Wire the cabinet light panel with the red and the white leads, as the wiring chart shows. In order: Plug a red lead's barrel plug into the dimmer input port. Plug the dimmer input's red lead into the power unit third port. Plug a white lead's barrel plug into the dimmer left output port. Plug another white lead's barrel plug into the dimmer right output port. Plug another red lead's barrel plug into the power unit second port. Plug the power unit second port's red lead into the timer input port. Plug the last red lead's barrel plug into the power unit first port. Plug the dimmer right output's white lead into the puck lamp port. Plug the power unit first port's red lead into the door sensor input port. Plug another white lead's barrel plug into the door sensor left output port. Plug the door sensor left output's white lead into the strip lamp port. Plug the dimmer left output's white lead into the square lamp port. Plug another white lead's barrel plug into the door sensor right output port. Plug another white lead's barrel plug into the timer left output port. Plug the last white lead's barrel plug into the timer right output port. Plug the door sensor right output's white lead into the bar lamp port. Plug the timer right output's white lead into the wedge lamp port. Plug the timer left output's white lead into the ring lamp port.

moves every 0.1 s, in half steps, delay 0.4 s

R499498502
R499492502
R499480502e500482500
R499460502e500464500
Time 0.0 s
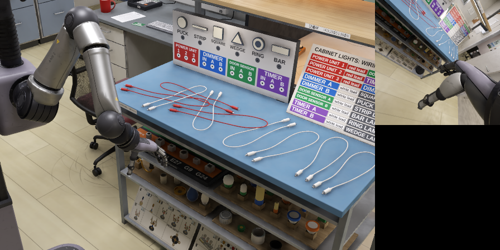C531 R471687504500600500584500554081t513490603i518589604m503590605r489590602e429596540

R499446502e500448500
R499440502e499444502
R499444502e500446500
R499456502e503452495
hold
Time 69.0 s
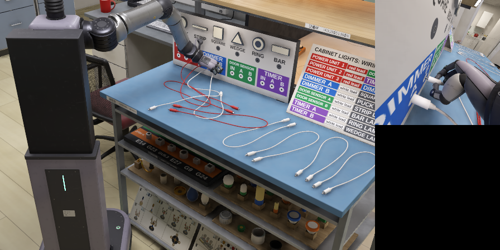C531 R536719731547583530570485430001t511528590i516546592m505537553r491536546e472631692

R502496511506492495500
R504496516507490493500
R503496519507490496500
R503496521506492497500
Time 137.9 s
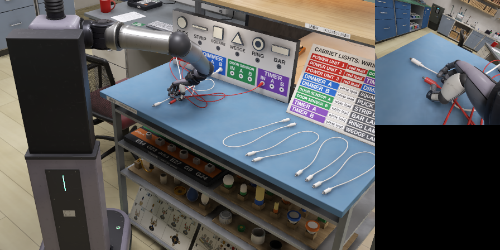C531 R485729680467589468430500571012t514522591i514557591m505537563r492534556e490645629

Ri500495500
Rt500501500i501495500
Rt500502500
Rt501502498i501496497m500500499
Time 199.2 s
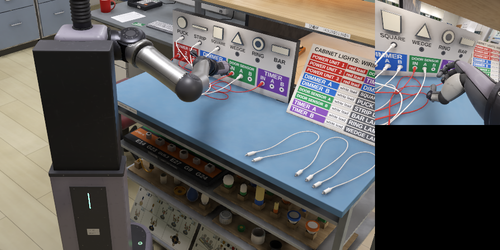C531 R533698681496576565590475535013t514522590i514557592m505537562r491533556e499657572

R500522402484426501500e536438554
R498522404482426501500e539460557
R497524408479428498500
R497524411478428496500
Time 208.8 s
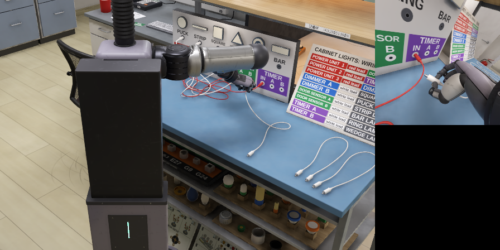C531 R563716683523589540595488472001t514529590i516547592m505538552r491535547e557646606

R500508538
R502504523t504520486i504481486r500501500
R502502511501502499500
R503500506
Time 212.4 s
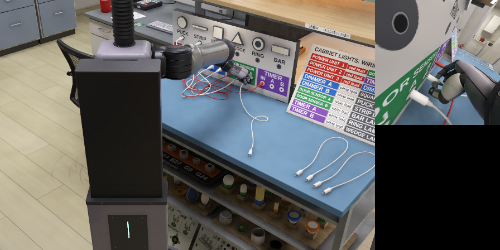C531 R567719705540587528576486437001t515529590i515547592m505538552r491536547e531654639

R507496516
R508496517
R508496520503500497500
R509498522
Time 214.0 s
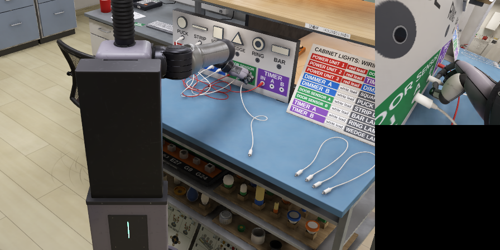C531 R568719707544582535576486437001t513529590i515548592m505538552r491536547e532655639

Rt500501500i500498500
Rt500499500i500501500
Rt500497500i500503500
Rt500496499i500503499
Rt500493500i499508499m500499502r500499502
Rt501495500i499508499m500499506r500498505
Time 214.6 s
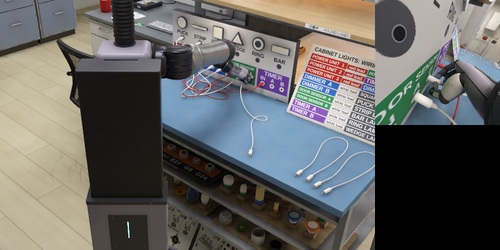C531 R568719707544582535576486437002t513529590i515548592m505538552r491536547e532654639

Rt501497501i499506500m500498506r500498505
Ri500501500m500499506r500498505
Rt501499501m500500505r500499504
R497490491r500500503
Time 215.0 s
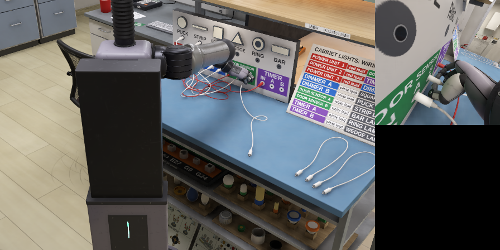C531 R568719707544583535576486437008t513525590i515552592m505538553r491536547e532654639

R498476474
R502464452500504500500r500500501
R507460428500512503500
R513462411501528507500t500501500
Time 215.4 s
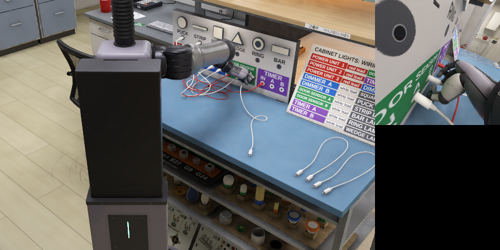C531 R568719707544582535577486437012t514522590i514557592m505536560r491533553e532654639

R518468404504548513500
R522474403505562517500t499500500
R525480406508570523500
R525484406510572526500
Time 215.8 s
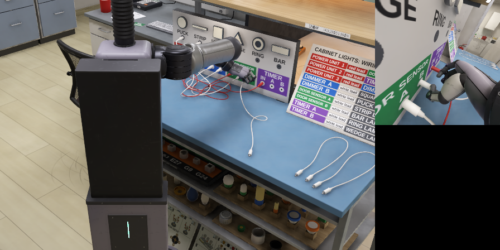C531 R568714701545583534575486436013t515521591i514557592m505537562r491534555e538650634

R525486406516572526500
R526488405517572525500
R526490405520572522500
R525492403521572519500
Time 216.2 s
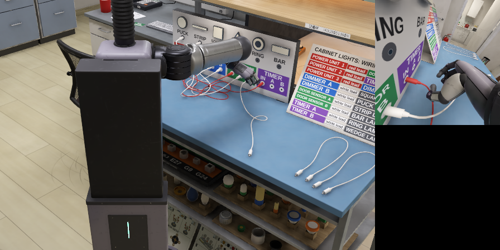C531 R572710686546586524554494416013t514522591i514557592m505537562r491534555e545647627

R523494402522574515500
R523494402522574512500
R522496400519576509500
R522498400517576506500
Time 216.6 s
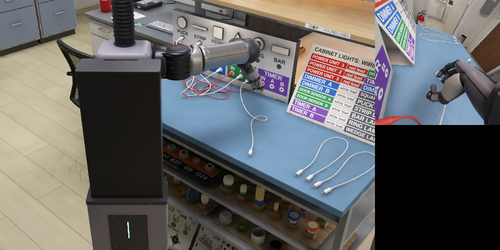C531 R576709670541590514516508402013t514521591i514557592m505537562r491534555e552646617

R522498400511576503500
R521500402507576502500
R521500402501578501500
R519502403497578503500
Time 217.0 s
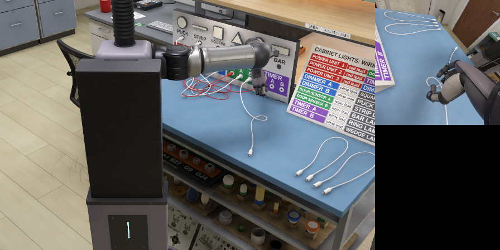C531 R580708654539592509474520406013t514521591i514557592m505537562r491534555e557644603

R518502404493578504500
R518504404490576504500e502496452
R515506404487576507500e502494458
R515506404485574511500e500494465
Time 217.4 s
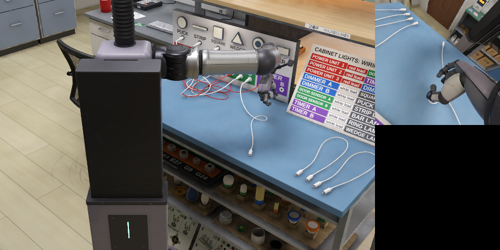C531 R584708637539592497437524426013t514521591i514557592m505537562r491534555e560644590

R513506406485574514500e500498470
R512508407485574516500e498498474
R508510405487574518500
R505512403488574519500
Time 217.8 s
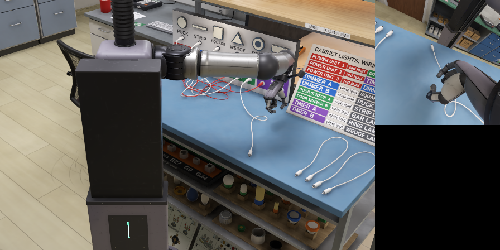C531 R587709621531592477411520459013t514521591i514557592m505537562r491534555e560644581

R499512400491574519500
R494514399494572517500
R485516405497564511500
R478518414497550506500
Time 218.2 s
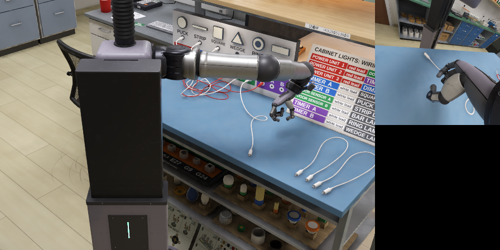C531 R588711605509592461400510499013t514521591i514557592m505537562r491534555e560643576

R471518428
R472514447
R480508470500504500500
hold
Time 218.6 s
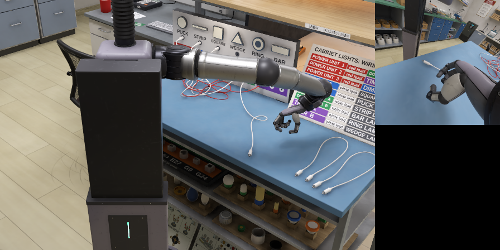C531 R587713589483589458408501538013t514521591i514557592m505537562r491534555e559643569

hold
R497498500
hold
hold
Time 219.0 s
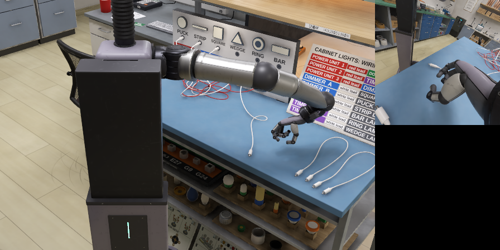C531 R583716578477589460413500550013t514521591i514557592m505537562r491534555e556643560

B495494500
B485484500
B474472500
B466463501
B463459501
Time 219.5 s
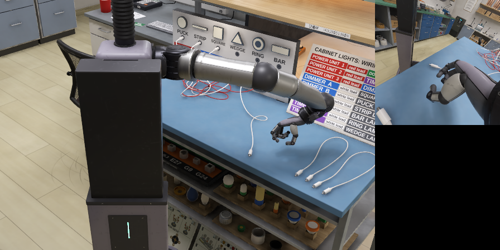C531 R583716578477589460413500550013t514521591i514557592m505537562r491534555e556643559

B465461500
B471468500
B481479500
hold
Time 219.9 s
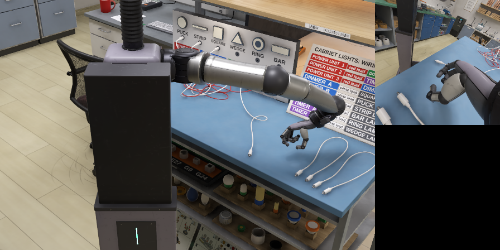C531 R593716569477589460413500550013t514521591i514557592m505537562r491534555e566643551

hold
hold
hold
hold
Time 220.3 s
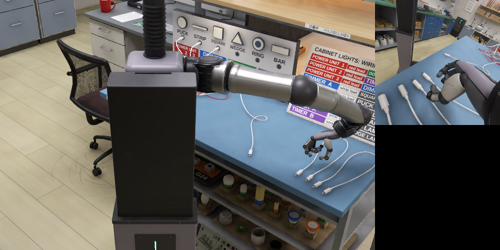C531 R608716556477589461413500550013t514521591i514557592m505537562r491534555e580642538

hold
hold
hold
R493508493
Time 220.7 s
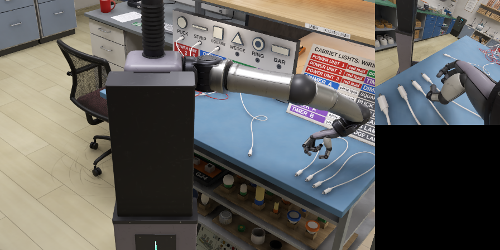C531 R607716557478589460413500550013t514521591i514557592m505537562r491534555e580643538

R489520483500498500500
R485536473
R483546470500496500500
R483552470
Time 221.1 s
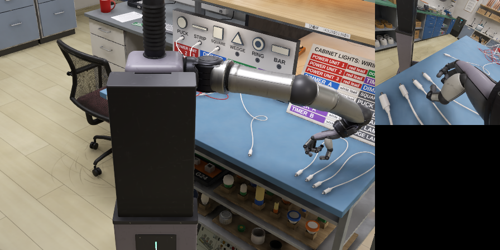C531 R607716557477589460413500550013t514521591i514557592m505537562r491534555e580643538

R484554474
R489550483
R492542488
R495530494
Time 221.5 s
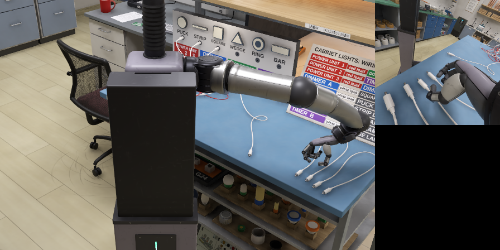C531 R606721553478589460413500549013t514521591i514557592m505537562r491534555e580644537

R496518498t501504500i501496500
Rt501505500i501495500
Ri501495500
R499500501i500495500
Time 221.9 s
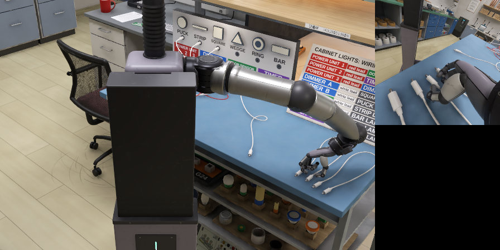C531 R604730549478589460412500548013t514521591i514557592m505537562r491534555e580648538

Rt500502500i500495500
Ri500495500
Rt500498499i500499499
Rt501506496i502492495m500500499r500500499
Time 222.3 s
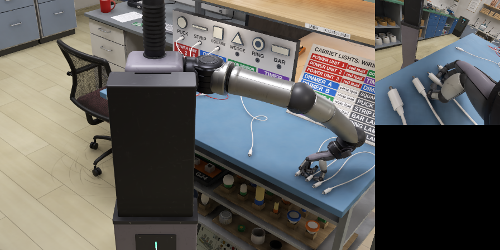C531 R604732549478589460412500548007t515525591i515553592m505537562r491534555e580649539

Rt502515491i503486490m500500497r500500498
Rt503521488i504482487
R497496503i503484488m500500497r500500497
R498488507t503519490i504482488m500500497
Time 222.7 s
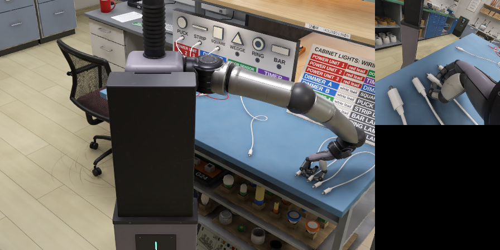C531 R604732549478589460412500548004t515526591i515549592m505537562r491534555e580649539

R502480514r500500498
R506466530m500500497r500500498
R507456548500494500500t503519489i504482487r500500498
R503450568500478497500
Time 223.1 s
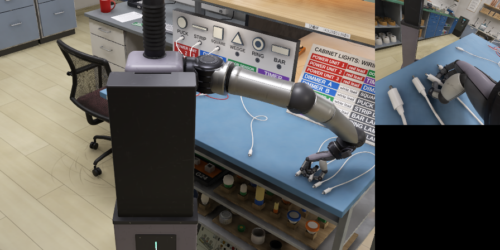C531 R604732549478589460412500548001t515529589i516547590m505537559r491534553e580649539

R497452585502460496500m500500498r500501498
R491456599505442490500
R485462607508432485500
R480466611511428482500
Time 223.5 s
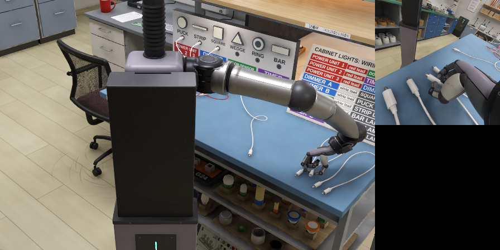C531 R605728553478589460412500548000t515529589i516547591m506537556r492534550e581647540

R477472611514426479500i504481486m500501499r500501499
R475476611515426481500
R476480609518426484500
R475482608517426487500
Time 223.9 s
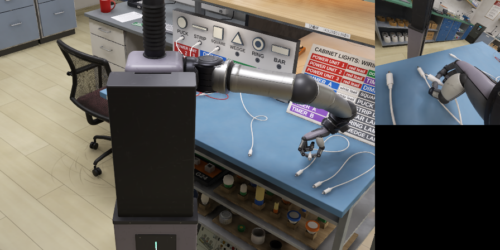C531 R605721567494591458403503522000t515529589i516547591m506537554r491535549e582644544

R475484608517424489500
R473488609517424492500
R475490611514422495500
R475492611511422498500
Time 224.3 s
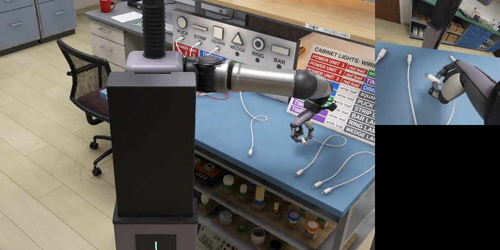C531 R602717585520593468403514481001t515529589i516547591m506538553r491536548e583643549

R474492614506422500500
R474494614501422501500
R473496615496422501500
R473498615492422500500
